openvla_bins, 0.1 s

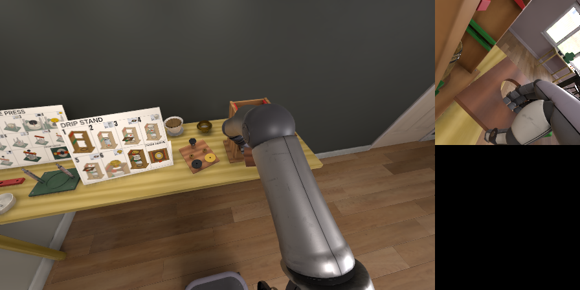R 149 31 719, 1 62 78, 100 -6 4, 42, tips 12 9 104, 17 65 105, 3 64 105, -10 68 103. Base. Head -11 46. Camera 698, 0 -70 -72

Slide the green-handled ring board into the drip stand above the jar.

128 128 128 128 128 128 86 128 128 128 128 128 128 128 128 128 128 128 128 128 128 128 128 128
